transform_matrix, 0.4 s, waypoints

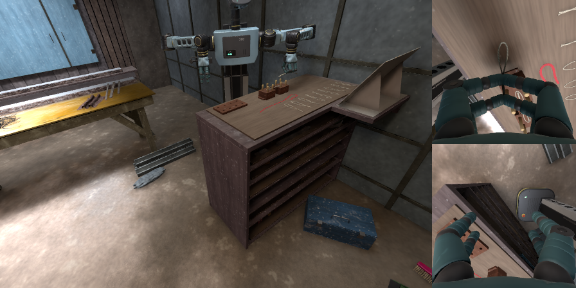R 398 -215 1028, 0 0 -100, -100 0 0, 89, tips 18 -53 131, 19 53 131, -19 53 131, -19 -53 131. L 312 337 991, 0 0 -100, 97 23 0, 0, tips 19 3 109, 19 -7 109, -19 -5 109, -19 4 109. Base. Camera 1682 -66 1403, -82 -8 -57, -4 100 -8
right matrix: 0.004 -1.000 0.000 0.398 -1.000 -0.004 -0.002 -0.215 0.002 0.000 -1.000 1.028; gripper: 0.089; thumb: 0.018 -0.053 0.131; index: 0.019 0.053 0.131; middle: -0.019 0.053 0.131; ring: -0.019 -0.053 0.131
left matrix: -0.225 0.974 -0.001 0.312 0.974 0.225 0.004 0.337 0.004 0.000 -1.000 0.991; gripper: 0.000; thumb: 0.019 0.003 0.109; index: 0.019 -0.007 0.109; middle: -0.019 -0.005 0.109; ring: -0.019 0.004 0.109
base: 0.000 0.000 0.000

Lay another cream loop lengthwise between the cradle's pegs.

right matrix: 0.004 -1.000 -0.001 0.398 -1.000 -0.004 -0.001 -0.215 0.001 0.001 -1.000 1.028
left matrix: -0.498 0.867 -0.002 0.374 0.867 0.498 0.000 0.263 0.002 -0.002 -1.000 0.990; thumb: 0.019 -0.012 0.095; index: 0.019 0.014 0.088; middle: -0.019 0.015 0.088; ring: -0.019 -0.016 0.088
base: 0.000 0.000 -0.001
